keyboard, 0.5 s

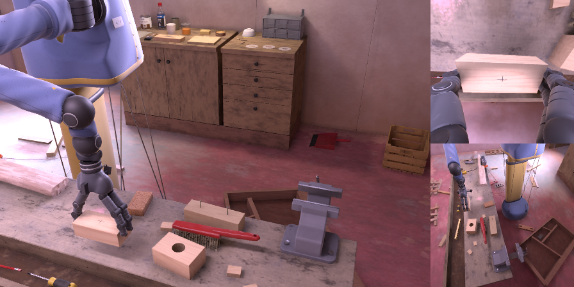R -366 791 944, 2 99 -13, 93 -6 -35, 152, tips 0 -90 176, 15 89 177, -15 88 178. Camera 1775, -1 49 87, 100 3 0

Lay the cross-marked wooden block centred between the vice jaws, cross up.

> d47 r44 w6 x11
